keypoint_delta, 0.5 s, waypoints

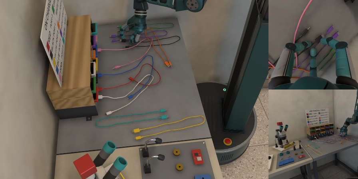R -88 1040 1162, -42 91 6, -33 -21 92, 27, tips 0 -16 151, 29 17 152, -15 9 151. Base. Camera 1058, -5 78 62, 100 6 0

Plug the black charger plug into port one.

R504512492503500494498503482t500498501i500500501m503498501 B500500500
